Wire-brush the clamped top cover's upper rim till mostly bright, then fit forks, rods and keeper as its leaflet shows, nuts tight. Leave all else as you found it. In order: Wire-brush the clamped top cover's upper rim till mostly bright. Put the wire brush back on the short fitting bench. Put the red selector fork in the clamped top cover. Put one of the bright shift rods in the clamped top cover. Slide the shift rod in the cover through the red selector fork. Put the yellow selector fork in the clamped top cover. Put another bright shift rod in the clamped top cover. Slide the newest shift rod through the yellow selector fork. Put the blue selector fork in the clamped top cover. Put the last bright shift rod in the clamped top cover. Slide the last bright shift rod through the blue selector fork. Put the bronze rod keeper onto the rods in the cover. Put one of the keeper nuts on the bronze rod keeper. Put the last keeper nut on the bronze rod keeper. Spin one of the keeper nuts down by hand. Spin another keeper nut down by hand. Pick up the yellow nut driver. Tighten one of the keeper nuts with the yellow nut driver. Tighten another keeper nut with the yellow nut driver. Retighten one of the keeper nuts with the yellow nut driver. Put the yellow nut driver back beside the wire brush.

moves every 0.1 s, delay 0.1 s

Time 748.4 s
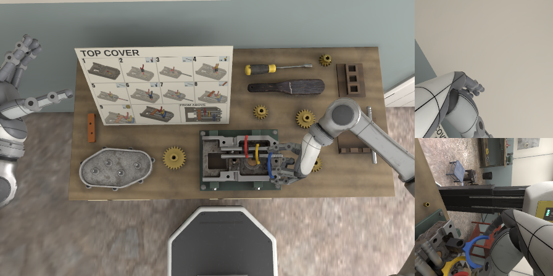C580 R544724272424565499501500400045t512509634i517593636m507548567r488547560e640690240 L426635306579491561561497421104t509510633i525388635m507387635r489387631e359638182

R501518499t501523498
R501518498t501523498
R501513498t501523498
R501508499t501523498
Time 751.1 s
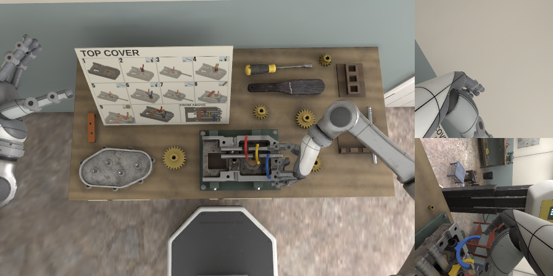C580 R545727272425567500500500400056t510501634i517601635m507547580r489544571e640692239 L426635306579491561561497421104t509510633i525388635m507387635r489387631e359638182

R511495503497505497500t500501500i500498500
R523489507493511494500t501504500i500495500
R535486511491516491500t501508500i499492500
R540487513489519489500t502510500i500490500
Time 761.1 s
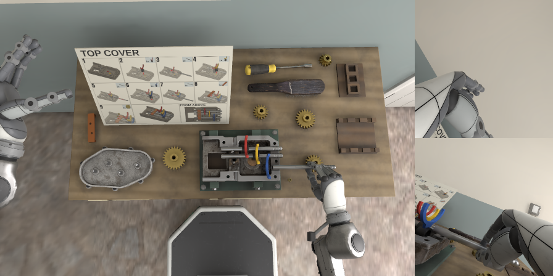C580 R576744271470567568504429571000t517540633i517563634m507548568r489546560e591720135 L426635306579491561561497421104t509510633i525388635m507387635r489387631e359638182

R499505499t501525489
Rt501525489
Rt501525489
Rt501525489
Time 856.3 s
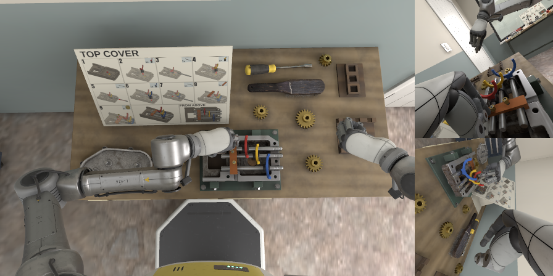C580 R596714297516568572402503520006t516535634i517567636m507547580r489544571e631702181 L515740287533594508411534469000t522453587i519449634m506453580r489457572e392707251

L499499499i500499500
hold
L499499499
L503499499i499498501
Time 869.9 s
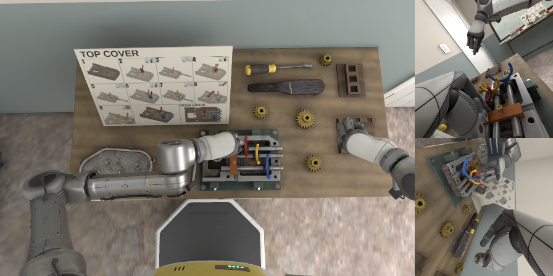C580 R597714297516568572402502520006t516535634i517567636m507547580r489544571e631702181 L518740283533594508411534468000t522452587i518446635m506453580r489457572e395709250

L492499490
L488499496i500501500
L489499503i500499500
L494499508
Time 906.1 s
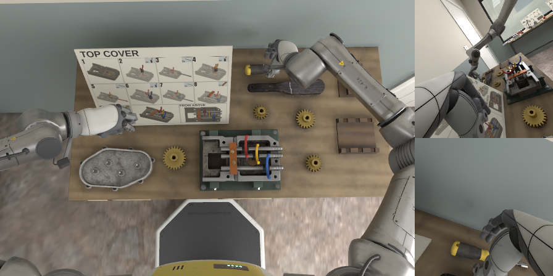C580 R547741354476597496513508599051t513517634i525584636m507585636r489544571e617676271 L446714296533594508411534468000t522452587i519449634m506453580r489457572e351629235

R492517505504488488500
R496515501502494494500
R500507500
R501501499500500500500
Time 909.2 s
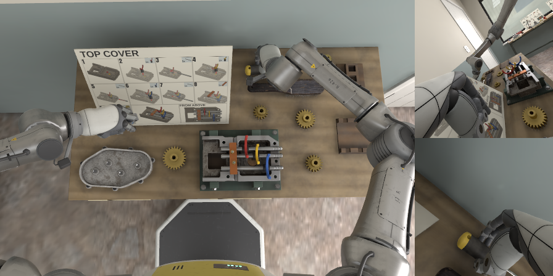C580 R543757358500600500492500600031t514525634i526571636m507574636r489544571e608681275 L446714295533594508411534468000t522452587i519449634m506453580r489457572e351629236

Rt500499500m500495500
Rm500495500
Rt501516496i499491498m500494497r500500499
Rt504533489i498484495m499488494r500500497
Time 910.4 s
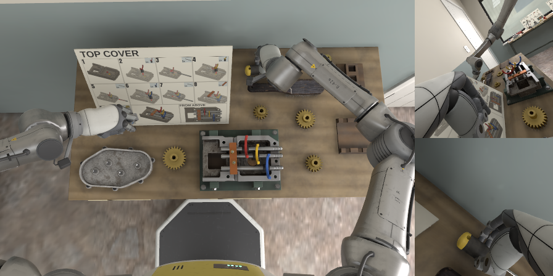C580 R543757357500600500492500600025t515528634i526569635m506568635r489545563e608681275 L446714295533594508411534468000t522452587i519449634m506453580r489457572e351629236

R501474499t505541483
R501460499t505541483r500501498
R501451496t505541483r500501499
R500448485500500501500t504541483
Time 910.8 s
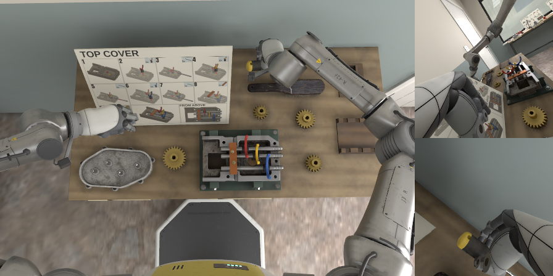C580 R543747358500600500492500600025t515528634i526569635m506568635r489546561e610676276 L446714295533594508411534468000t522452587i519449634m506453580r489457572e351629236

R500452472499499502500t504541483e520481493
R499460460498499503500t504541483
R500467452498499503500t504541483i496478492
R499472447498499504500t504541483
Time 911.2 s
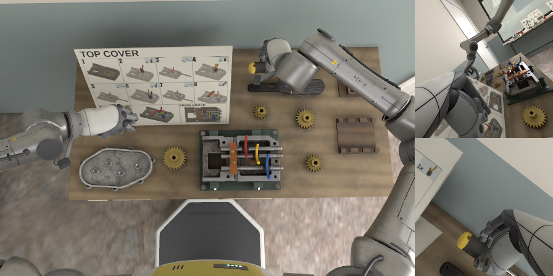C580 R542727345496600500491500600025t515528634i526569635m506568635r489546560e619668273 L446714295533594508411534468000t522452587i519449634m506453580r489457572e351629236

R499474446498499504500t504541483
R499476446498499504500t504541483
R499476446497499504500t504541483
R499477445497499504500t504541483
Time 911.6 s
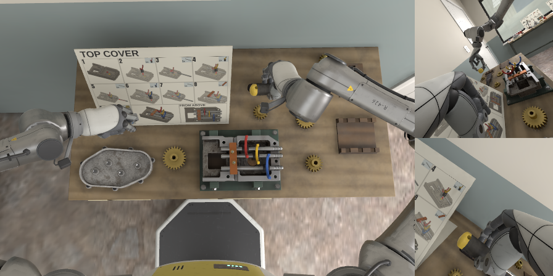C580 R542716323490600499490500599025t515528634i525569635m506568635r489546560e629662265 L446714295533594508411534468000t522452587i519449634m506453580r489457572e351629236

R499477445498498505500t504541483
R498478445498498505500t504541483
R496478447497498507500t504541483
R489477456495497514500t504541483e515495478
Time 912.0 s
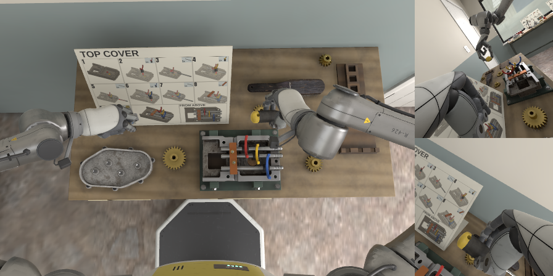C580 R541707301483598497488501599025t515528634i525569635m506568635r489546560e637656257 L446714295533594508411534468000t522452587i519449634m506453580r489457572e351629236

R482476466493495522500t504541483e516498473
R477478477492494526500t504541483e514501475
R476480485492493527500t504541483
R475482489493494528500t503541483
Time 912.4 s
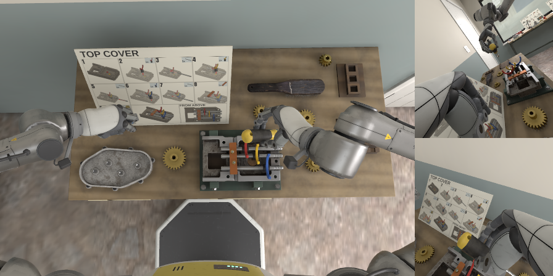C580 R532697288455589487480505598025t515528634i525569635m506568635r489546560e643654247 L446714295533594508411534468000t522452587i519449634m506453580r489457572e351629236

R474483490493494529500t503541483
R474483490493494529500t503541483
R474484489493494529500t503541483
R474486489493495529500t503541483
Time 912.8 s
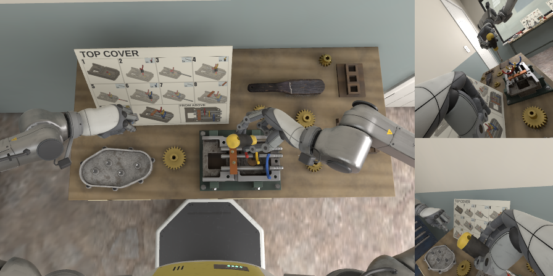C580 R520689284427563473469505595025t515528634i525569635m506568635r489546560e645661241 L446714295533594508411534468000t522452587i519449634m506453580r489457572e351629236

R475490490494495528500t503541483
R480501493495497522500t503541483
R486510495496498515500t503541483m500483492
R493509497498499508500t503541483i497478491
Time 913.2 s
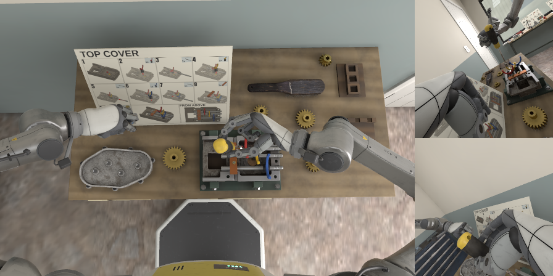C580 R510686280413534464462501592025t515528634i525569635m506568635r489546560e640680236 L446714295533594508411534468000t522452587i519449634m506453580r489457572e351629236

Rt503541483
Rt503541483
R500499499t503541483
Rt503541483
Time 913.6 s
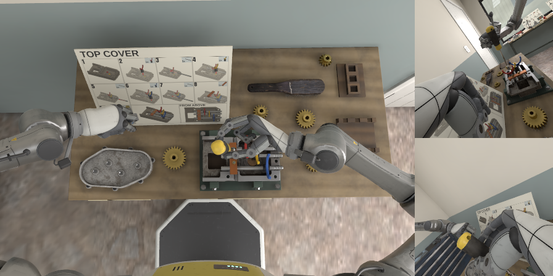C580 R509688280412529463461500592025t515528634i525569635m507568635r489546560e637688232 L446714295533594508411534469000t522452587i519449634m506453580r489457572e351629236

Rt503541483
R500503499t503541483
R500511500499500500500t503541483
R500516500t502541483
R501516500t502541483
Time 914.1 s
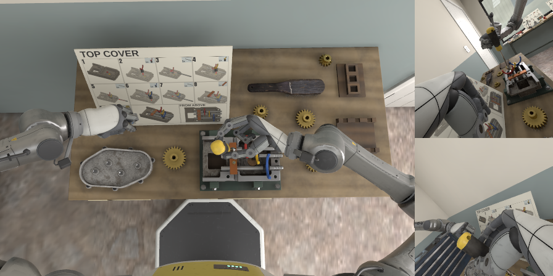C580 R509690280412529463461500592025t515528634i525569635m507568635r489546560e636690232 L446714295533594508411534468000t522452587i519449634m506453580r489457572e351629236

R501511499t502541483
Rt502541483
Rt502541483
R500499499t502541483
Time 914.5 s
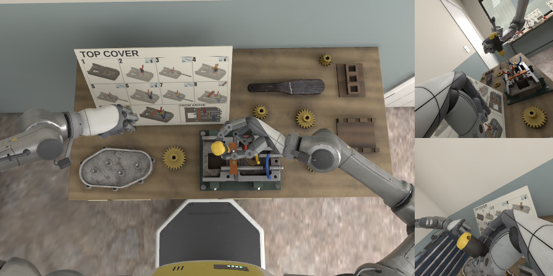C580 R509695280412529463461501592025t515527634i525569635m507568635r489546560e634694229 L446714295533594508411534468000t522452587i519449634m506453580r489457572e351629236

Rt502541483
R500501499t502541483
R499503499500500499500t502541483
R498504499t502541483
R497503498500500499500t502541483
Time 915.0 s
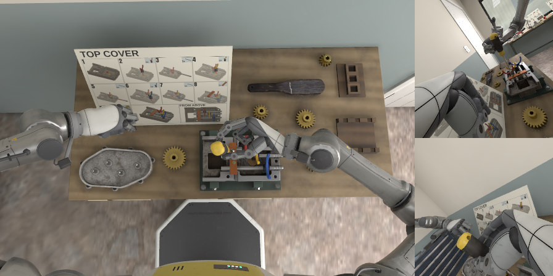C580 R509695280412529463461501592025t515527634i525569635m507568635r489546560e634694229 L446714295533594508411534468000t522452587i519449634m506453580r489457572e351629236

R498502498t502541483
R501501499t502541483
R505501501t502541483
R507500502499500501500t502541483
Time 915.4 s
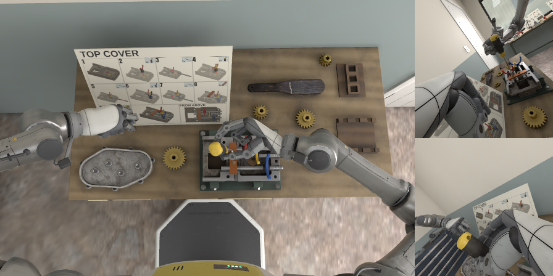C580 R508697280412530463461501592025t515527634i525569635m507568635r489546560e634694229 L446714295533594508411534468000t522452587i519449634m506453580r489457572e351629236

R509499503499500503500t502541483
R512499504497500506500t502541483
R514500504496500508500t502541483
R514500504496500509500t502541483e483528475
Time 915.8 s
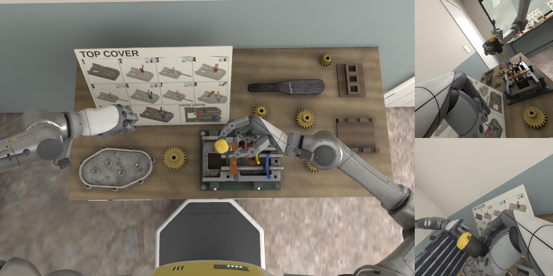C580 R511697282411525462461502592025t515527634i525569635m507568635r489546560e633698224 L446714295533594508411534468000t522452587i519449634m506453580r489457572e351629236

R514500505497501509500t502541483e478531475
R514500505496501509500t502541483e476529477
R512500505496500508500t502541483e478524483
R508500503497500507500t502541483e482518489
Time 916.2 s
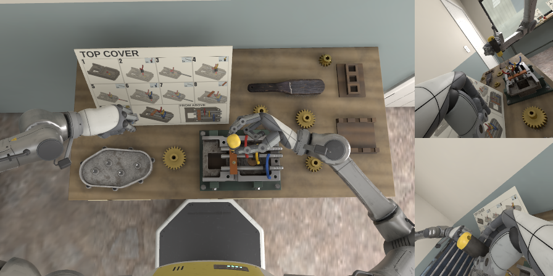C580 R517696284408511462462502592025t515527634i525568635m507568635r489546560e625710214 L446714295533594508411534468000t522452587i519449634m506453580r489457572e351629236

R504500501t502541483e488511494
R502500499499500502500t502541483e495505498
Rt502541483
Rt501541483
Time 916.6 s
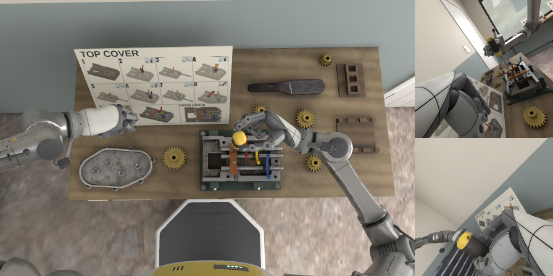C580 R519696285408504461461502592025t515527634i525569635m507568635r489546560e620715210 L446714295533594508411534468000t522452587i519449634m506453580r489457572e351629236

Rt501541483
R500499499500502500500t501541483i498479492
R501500498500505500500t501541483
R501500497500508500500t501541483
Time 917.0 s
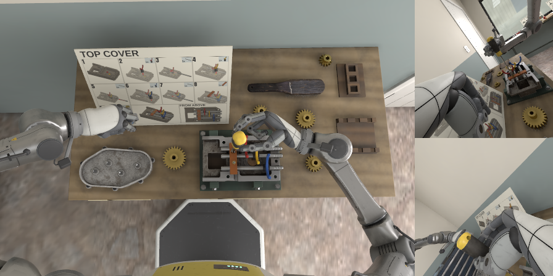C580 R519697285407504463463502593025t515527634i526568635m508568635r489546560e620715210 L446714295533594508411534468000t522452587i519449634m506453580r489457572e351629236

R502501496500510499500t501541483
R502501496501510500500t501541483
R501501497501510500500t501541483
R500501497500510500500t502541483
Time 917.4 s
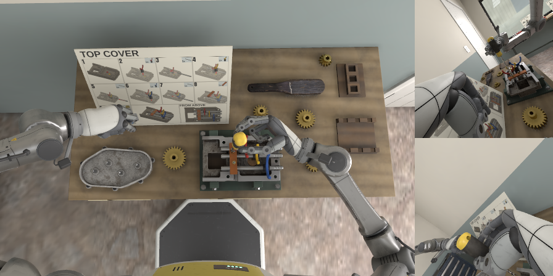C580 R520697285403504476476502597025t515527634i527568635m508568635r489546560e620715203 L446714295533594508411534468000t522452587i519449634m506453580r489457572e351629236

R501501497500510500500t502541483
R501501497500509500500t502541483
R501501496500509500500t502541483
R501501497500510500500t502541483
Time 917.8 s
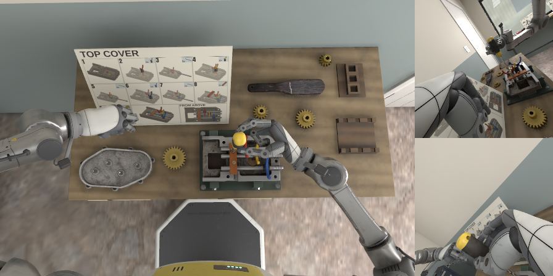C580 R520697284401504489490502599025t515527634i527568635m508568635r489546560e621715197 L446714295533594508411534468000t522452587i519449634m506453580r489457572e351629236

R501501497501510500500t502541483
R501501497501507500500t502541483
R500501498500504500500t502541483
R500501499t502541483
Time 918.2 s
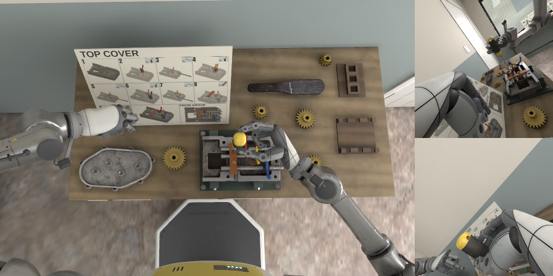C580 R520697284400504501502502600025t515527634i527568635m508568635r489546560e622713193 L446714295533594508411534468000t522452587i519449634m506453580r489457572e351629236

Rt502541483
Rt502541483
R501501500500497499500t502541483
R500501501500494499500t502541483
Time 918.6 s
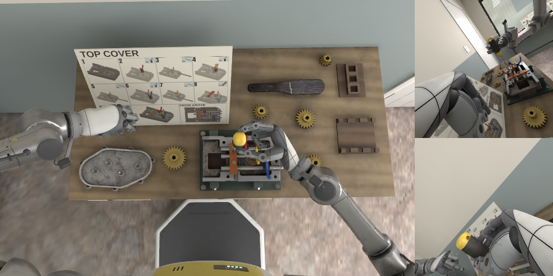C580 R520697284400504502502502600025t515527634i527568635m508568635r489546560e623713193 L446714295533594508411534468000t522452587i519449634m506453580r489457572e351629236

R500501501500493500500t502541483
R500501500501494500500t502541483
Rt503541483
Rt503541483
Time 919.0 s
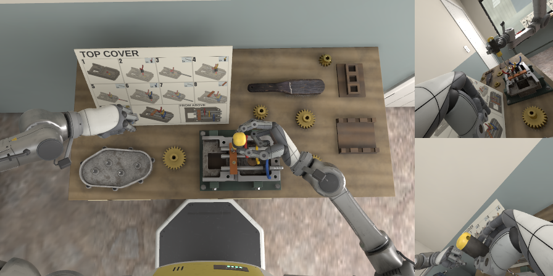C580 R520697284400504494494502600025t515527634i527568635m508568635r489546560e621714194 L446714295533594508411534468000t522452587i519449634m506453580r489457572e351629236

R501502500t503541483
Rt503541483
Rt503541483
Rt503541483
R500501499t503541483
Rt503541483
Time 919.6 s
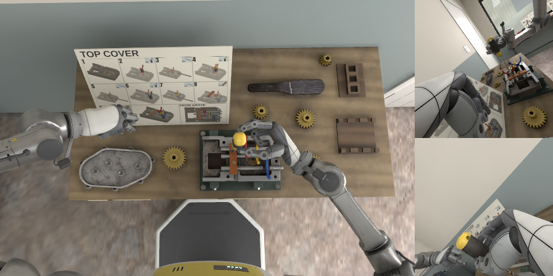C580 R520697284400504493493502600024t515527634i527568635m508568635r489546560e621715194 L446714295533594508411534468000t522452587i519449634m506453580r489457572e351629236

Rt503541483
R501502500500498500500t503541483
R501502501500495500500t503541483
R500502501500495500500t503541483
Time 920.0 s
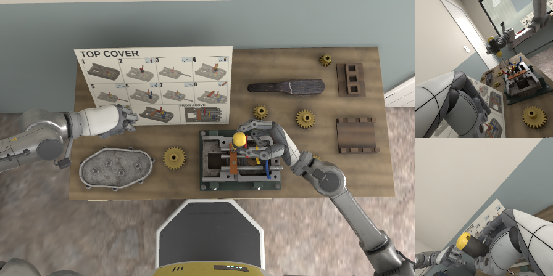C580 R520697284400504493493502600024t515527634i527568635m508568635r489546560e621715195 L446714295533594508411534468000t522452587i519449634m506453580r489457572e351629236

Rt503541483
Rt503541483
Rt503541483
Rt504541483
Rt504541483
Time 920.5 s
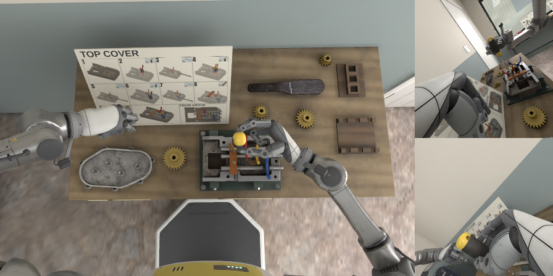C580 R520697284401503488489502599024t515527634i527568635m508568635r489546560e620715196 L446714295533594508411534469000t522452587i519449634m506453580r489457572e351629236

Rt504541483i495479491
Rt504541483
Rt504541483i496478491
Rt504540483
R501502499500499499500t504540483
Rt504541483
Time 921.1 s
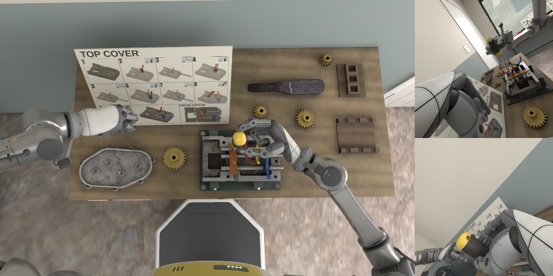C580 R520697285401503488489502599025t515527634i526568635m508568635r489546560e620715196 L446714295533594508411534468000t522452587i519449634m506453580r489457572e351629236

Rt504541483
R500498499t504541483
R499495499500499499500t504541483
R495493498501496497500t504541483
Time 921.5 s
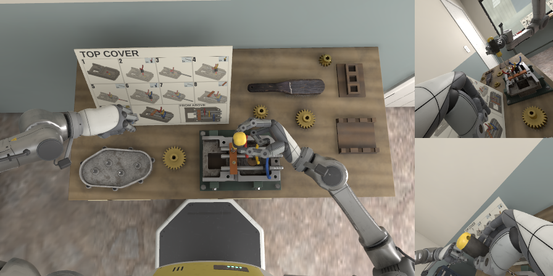C580 R520697284401504488488502599025t515527634i526568635m508568635r489546560e621715197 L446714295533594508411534468000t522452587i519449634m506453580r489457572e351629236

R491495497502491494500t504541483
R488497496502487492500t504541483
R486498496502486491500t504541483
R486497496502486490500t504541483
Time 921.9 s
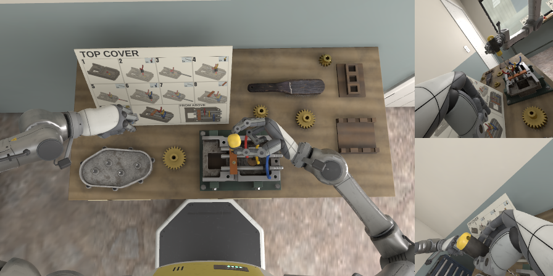C580 R516696283403512477477502597025t515527634i526568635m508568635r489546560e625711206 L446714295533594508411534468000t522452587i519449634m506453580r489457572e351629236

R486498496502486490500t504541483
R487498496501487491500t504541483
R488497496501488492500t504541483
R491498497501492494500t504541483
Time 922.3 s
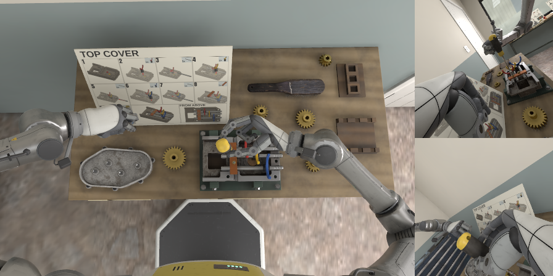C580 R510696281412525459459504591025t515527634i526568635m508568635r489546560e627705223 L446714295533594508411534468000t522452587i519449634m506453580r489457572e351629236

R496499498501496496500t504541483
Rt504541483
Rt504541483
Rt504541483
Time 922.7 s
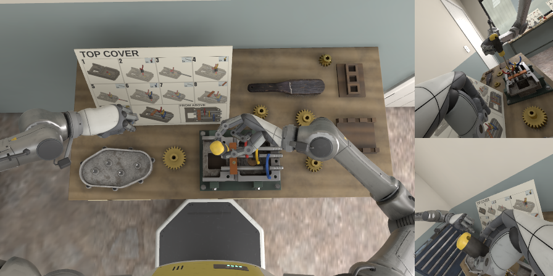C580 R508696281417530453452506588025t515527634i526568635m508568635r489546560e627702230 L446714295533594508411534468000t522452587i519449634m506453580r489457572e351629236

R501501499t504541483
R501504499501500501500t504541483
R499505498t504541483
R498504497t504541483
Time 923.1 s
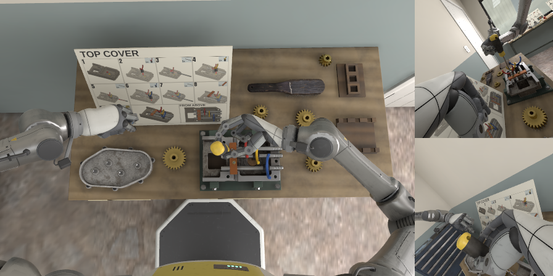C580 R508697280417530453452505588025t515527634i526568635m508568635r489546560e627703229 L446714295533594508411534468000t522452587i519449634m506453580r489457572e351629236

R498503497t504541483
R501502499t504541483
R504501500t504541483
R506500501t504541483
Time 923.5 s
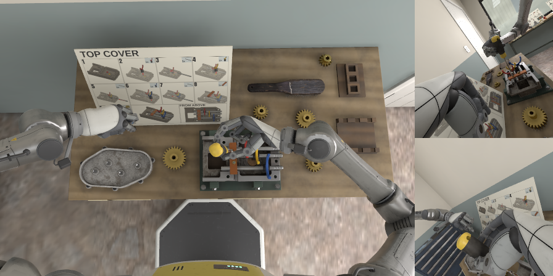C580 R508698280417530453452505588025t515527634i526568635m508568635r489546560e626704228 L446714295533594508411534468000t522452587i519449634m506453580r489457572e351629236

R509500503499500502500t504541483
R512501505497500506500t504541483
R515502505496500509500t505541483
R515502505496500509500t505541483
